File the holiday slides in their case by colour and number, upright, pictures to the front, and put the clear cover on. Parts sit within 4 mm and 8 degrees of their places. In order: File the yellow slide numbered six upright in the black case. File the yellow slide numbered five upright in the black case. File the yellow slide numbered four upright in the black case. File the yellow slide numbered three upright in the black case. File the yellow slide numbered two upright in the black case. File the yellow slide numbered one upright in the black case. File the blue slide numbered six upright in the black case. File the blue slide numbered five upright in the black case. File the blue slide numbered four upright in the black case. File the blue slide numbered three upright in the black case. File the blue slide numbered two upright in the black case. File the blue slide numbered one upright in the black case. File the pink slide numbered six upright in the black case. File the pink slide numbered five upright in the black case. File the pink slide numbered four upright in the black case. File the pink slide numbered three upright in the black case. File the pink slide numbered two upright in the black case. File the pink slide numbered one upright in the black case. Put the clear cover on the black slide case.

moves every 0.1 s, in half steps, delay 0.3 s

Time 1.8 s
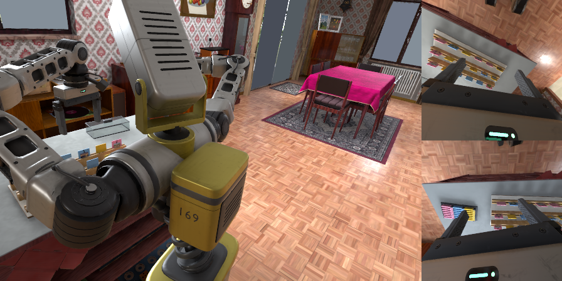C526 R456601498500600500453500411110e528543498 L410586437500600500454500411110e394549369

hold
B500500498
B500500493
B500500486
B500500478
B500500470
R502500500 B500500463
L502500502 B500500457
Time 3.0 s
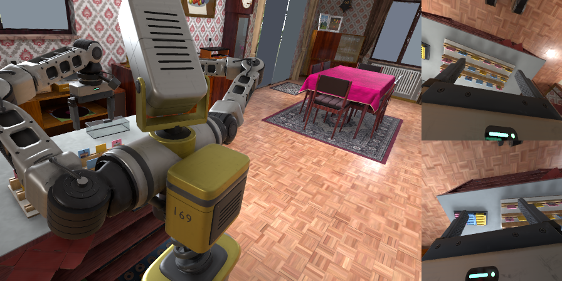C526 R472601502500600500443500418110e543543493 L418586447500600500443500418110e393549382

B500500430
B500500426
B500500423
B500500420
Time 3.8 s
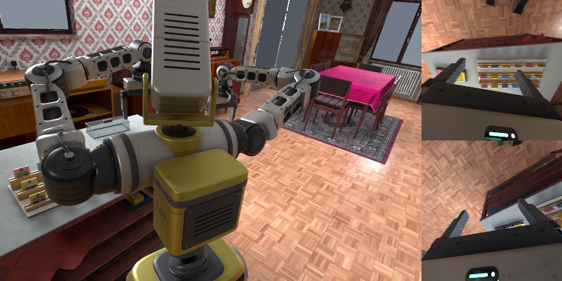C526 R519601501500600500416500445110e585543463 L448586470500600500417500445110e403549421

B500500416
B500500417
B500500419
B500500421
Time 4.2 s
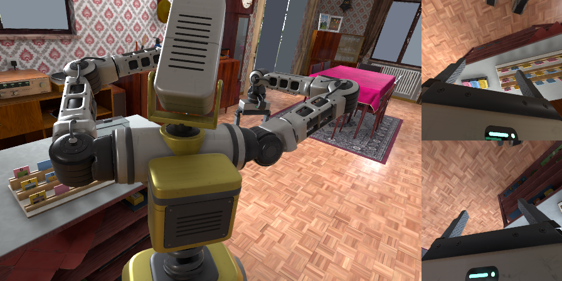C526 R552601488500600500404500471110e603543437 L476586478500600500404500471110e416549442

B500500424
B500500428
B500500432
B500500436
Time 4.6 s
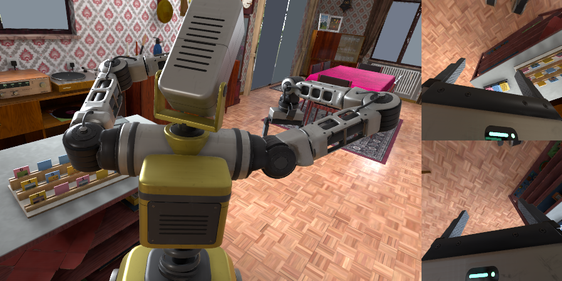C526 R577601471500600500400500495110e614543408 L501586479500600500400500495110e434549459

B500500441
B500500448
B500500454
B500500460
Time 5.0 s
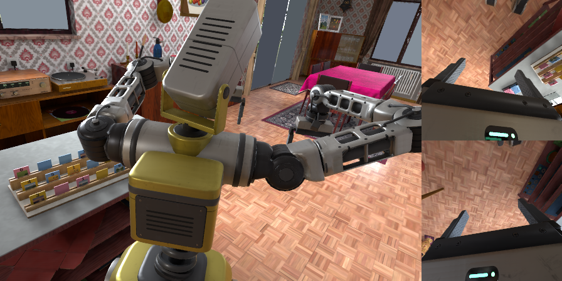C526 R594601451500600500401500516110e617543383 L521586476500600500401500516110e452549469

R498500502 B500500466
B500500473
L498500502 B500500481
B500500488
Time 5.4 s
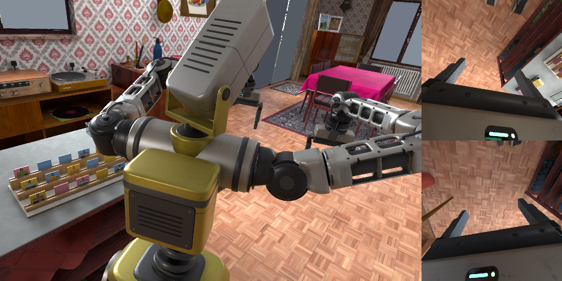C526 R604601436500600500405500530110e616543365 L535586470500600500405500530110e465549474

hold
B507500499
B518500501
L501502504 B531500500
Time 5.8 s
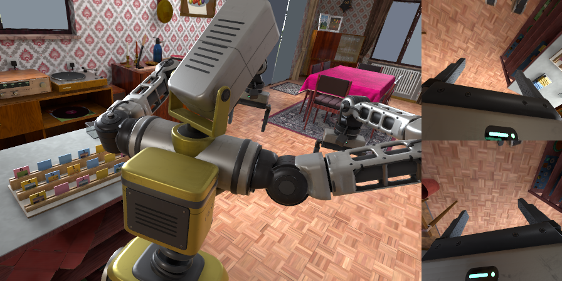C526 R607601429500600500407500536110e615543357 L540586468500600500407500536110e471549476

B543500500
B553500499
B559500500
B563500500
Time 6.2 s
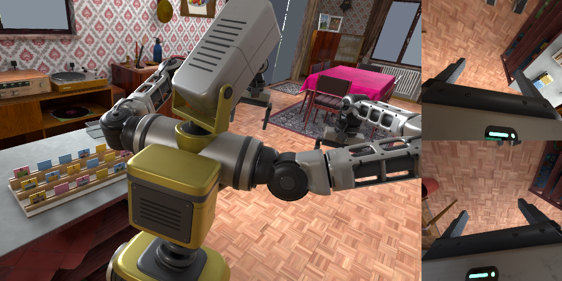C526 R609601435500600500407500536110e618543364 L543586474500600500407500536110e473549482

B564500500
B563500499
B558500499
B550500500
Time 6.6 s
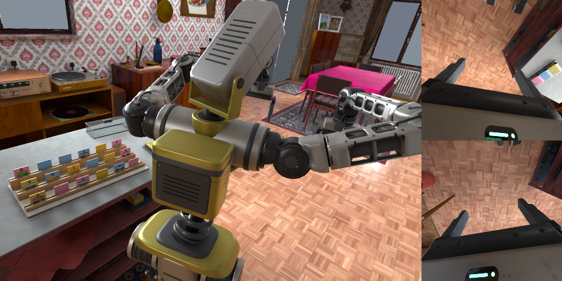C526 R618601458500600500407500536110e626543386 L552586497500600500407500536110e482549505

B541500500
R498498498 B530500500
B517500500
B505500502
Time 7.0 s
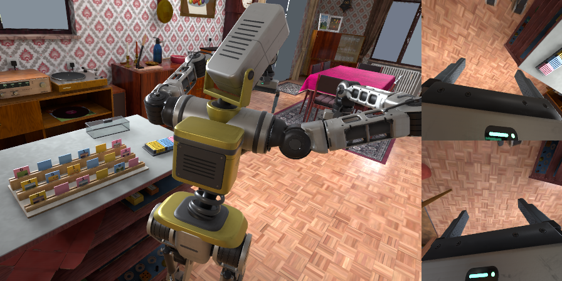C526 R626602480500600500407500536110e635543410 L560586519500600500407500536110e491549529

B500500511
B499500524
B500500539
R499502504 B500500551
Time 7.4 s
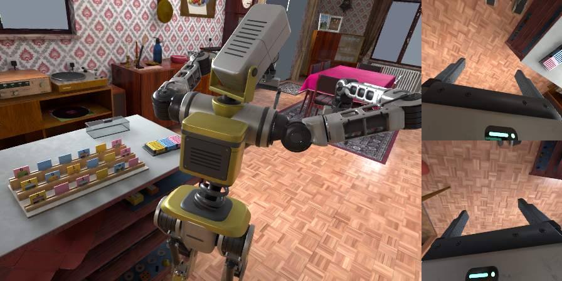C526 R630602490500600500407500536110e639543419 L564586529500600500407500536110e494549537

R498500502 L496500501 B500500561
B500500569
B501500573
B501500574
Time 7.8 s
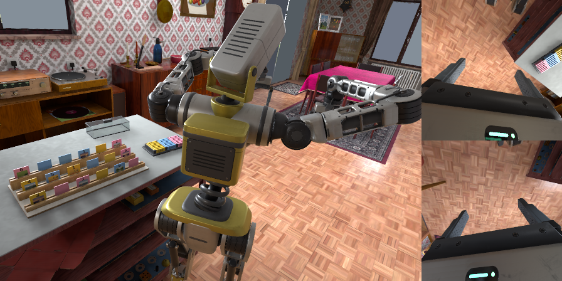C526 R626602499500600500404500528110e640543431 L556586532500600500404500528110e484549534

B500500572
B500500568
B500500561
B500500550
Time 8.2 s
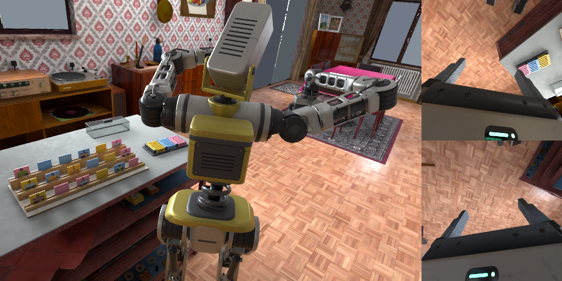C526 R611601521500600500400500507110e639542458 L536586539500600500400500507110e464549525

B500500538
L502498500 B500500524
R502500498
L504500499
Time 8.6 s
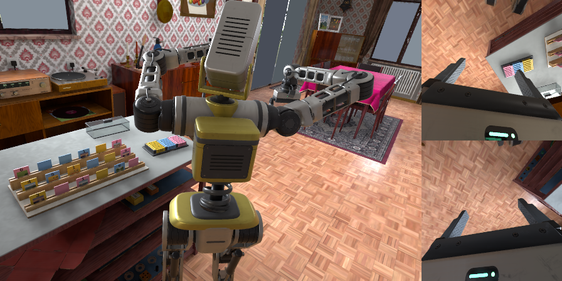C526 R591601539500600500401500486110e633542481 L514586541500600500401500486110e450549514

hold
R502500500
hold
hold
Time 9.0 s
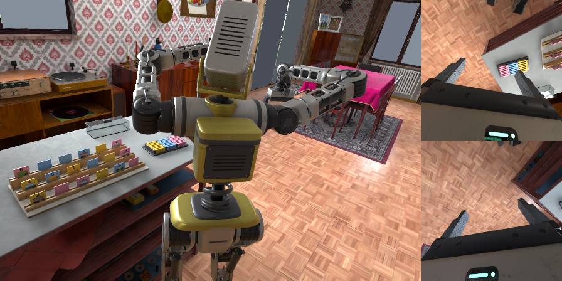C526 R587601542500600500402500482110e632543485 L510586541500600500402500482110e447549511

hold
L485506494
L468512488500498500500
L443522480500494500500
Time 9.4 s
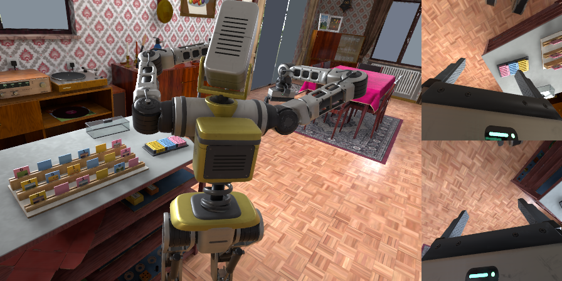C526 R588601542500600500402500482110e632543485 L511586541500600500402500482110e447549512

L423532473500492500484
L408536467500488500500
L404536465498484500480
L404536465498482500500e406524453
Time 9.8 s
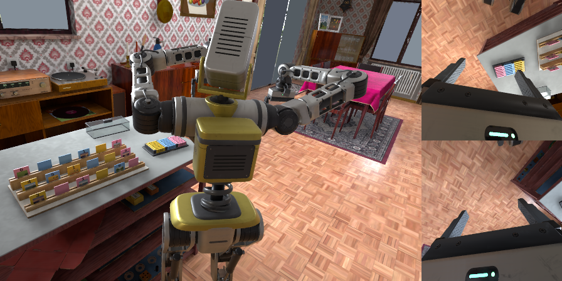C526 R588601542500600500402500482110e632543485 L502590537500600500402500479110e439551510

L406538465500482500500e413520446
L406538465500482500500
L404538465498482500484
L404538465498482500500
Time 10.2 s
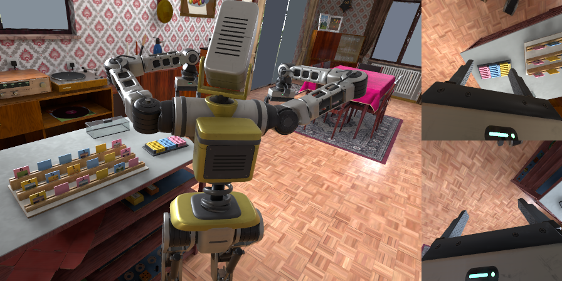C526 R588601542500600500402500482110e632543485 L481598530500600500405501468078e419557503

L406538465500482502500
L406538467500482502500
L406536467498482500500
L404536465498484500500
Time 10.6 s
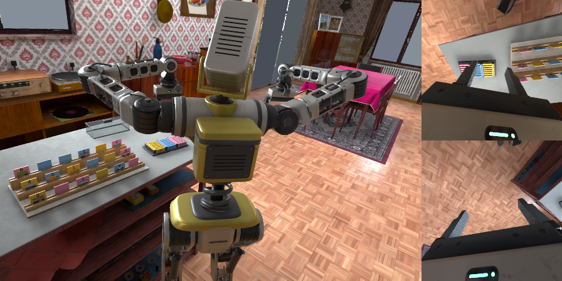C526 R588601542500600500402500482110e632543485 L461606523501600500410501456062e401563488

L404538465500484502500
L406538465500482502500
L406538467500482500500
L408542467500482500500
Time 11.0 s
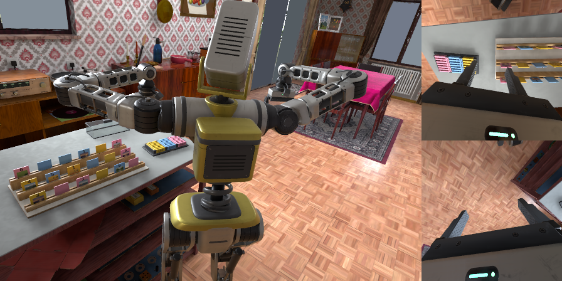C526 R588601542500600500402500482110e632543485 L443613517501600500416500446062e389569469

L411550469500482500500
L419560471498484502500
L428570474498486502500
L447574481500490500500
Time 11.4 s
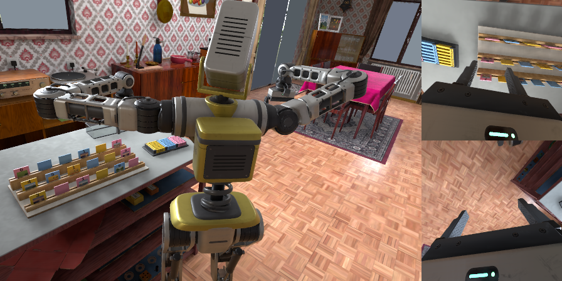C526 R588601542500600500402500482110e632543485 L420623508501600500425501434062e384573448

L468570488
L485554494500498502500
L496534499
L502514502
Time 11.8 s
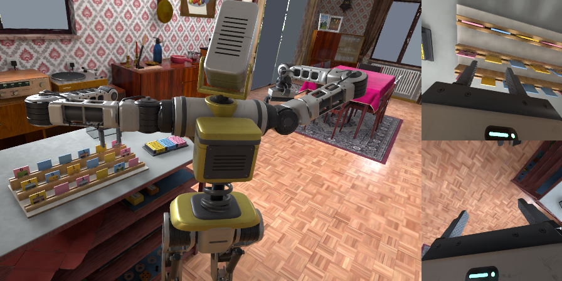C526 R587601542500600500402500482110e632543485 L406638504500600500432500427062e385575436

L502504502
hold
L500500500
hold
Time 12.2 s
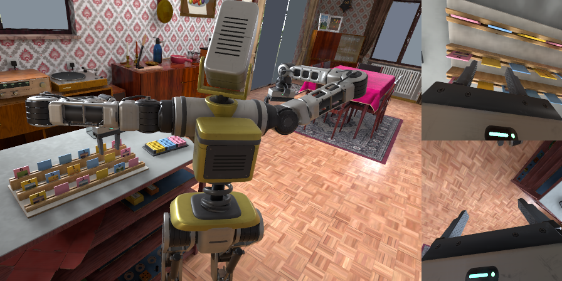C526 R588601542500600500402500482110e632543485 L405644503500600500432500427062e385575436

hold
L500508500
L498516502
L498524502
L498528500
L500524500
L500516500
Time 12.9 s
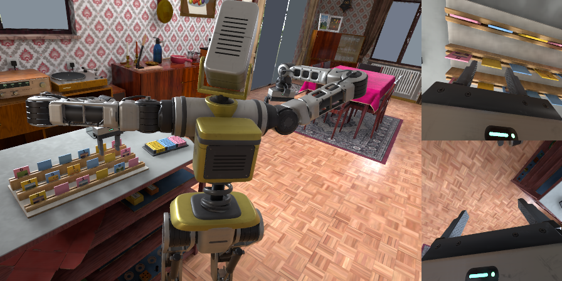C526 R588601542500600500402500482110e632543485 L405646504500600500432500427062e384576436

L500510500
hold
hold
L500498500500500500482
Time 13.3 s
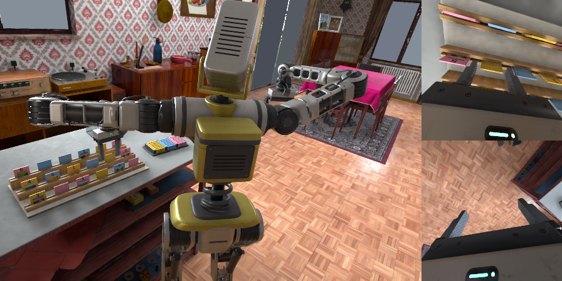C526 R588601542500600500402500482110e632543485 L405651504500600500432500427062e384576438

hold
L500500500
hold
hold
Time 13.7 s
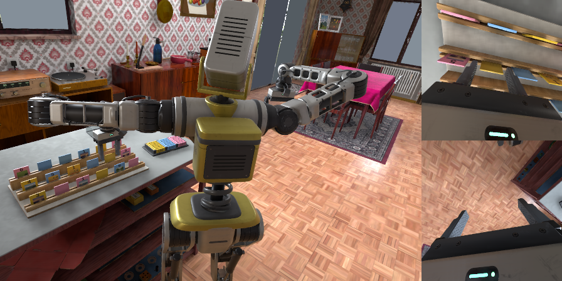C526 R588601542500600500402500482110e632543485 L405652504500600500432500427060e384576438

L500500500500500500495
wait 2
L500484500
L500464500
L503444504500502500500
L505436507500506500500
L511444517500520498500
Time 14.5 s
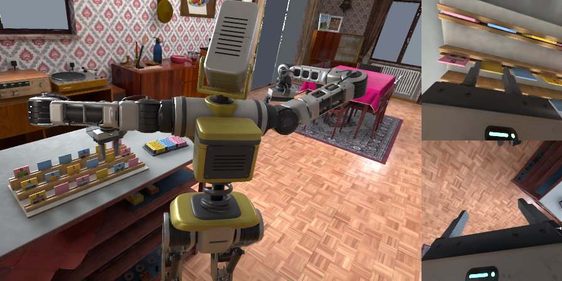C526 R588601542500600500402500482110e632543485 L405651504500600500432500427047e384576437

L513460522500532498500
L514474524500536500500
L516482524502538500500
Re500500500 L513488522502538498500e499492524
